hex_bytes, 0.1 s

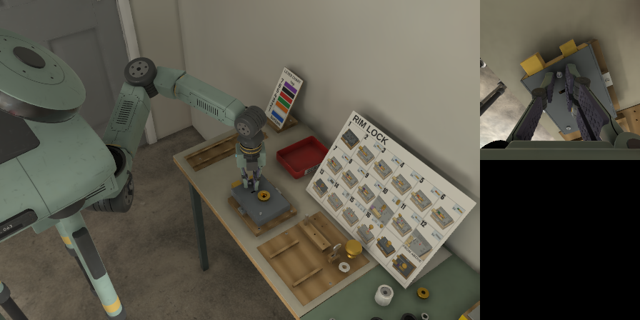R 19 1040 916, 0 100 0, 100 0 8, 16. Base. Camera 1106, -1 72 70, 100 1 0

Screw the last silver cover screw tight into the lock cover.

8057EF809801800ADAEEA800800800
